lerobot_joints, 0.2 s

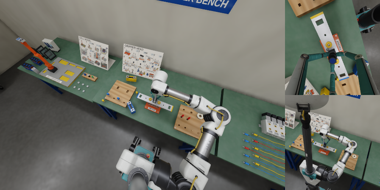R joints 104 15 -86 105 100 -94 -37, 519 87 156, 0 0 -100, -61 79 0, 26, tips 0 -19 200, 16 10 199, -18 10 199. Torso joints 288. Base. Camera 114 23 974, 43 19 -88, 41 -91 0
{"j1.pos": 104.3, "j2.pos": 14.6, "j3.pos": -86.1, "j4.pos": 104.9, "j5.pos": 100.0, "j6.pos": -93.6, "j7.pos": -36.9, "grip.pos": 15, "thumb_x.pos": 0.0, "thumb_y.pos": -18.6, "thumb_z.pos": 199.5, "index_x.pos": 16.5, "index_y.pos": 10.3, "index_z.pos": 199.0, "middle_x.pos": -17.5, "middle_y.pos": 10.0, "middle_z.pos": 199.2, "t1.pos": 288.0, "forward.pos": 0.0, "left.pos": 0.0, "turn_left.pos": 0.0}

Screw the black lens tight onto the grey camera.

{"j1.pos": 105.9, "j2.pos": 14.5, "j3.pos": -87.8, "j4.pos": 104.6, "j5.pos": 101.1, "j6.pos": -92.0, "j7.pos": -0.7, "grip.pos": 6, "thumb_x.pos": 0.0, "thumb_y.pos": -8.6, "thumb_z.pos": 196.7, "index_x.pos": 5.5, "index_y.pos": 3.1, "index_z.pos": 195.2, "middle_x.pos": -6.0, "middle_y.pos": 2.0, "middle_z.pos": 195.2, "t1.pos": 288.1, "forward.pos": 0.1, "left.pos": 0.0, "turn_left.pos": 0.0}
